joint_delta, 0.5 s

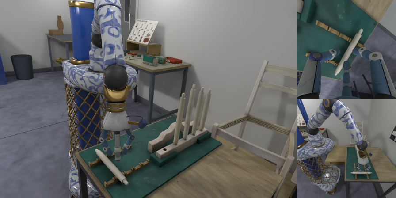R joints 26 51 2 95 -3 24 69, 554 -225 72, 17 -8 -98, -3 -100 7, 37, tips 0 -27 147, 23 13 146, -23 13 147. Torso joints 570. Base. Camera 991 -510 493, -67 63 -39, 66 75 7

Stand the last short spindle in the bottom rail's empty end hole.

R561541543415484606461499t500500500i500500500m501501499 B500500500
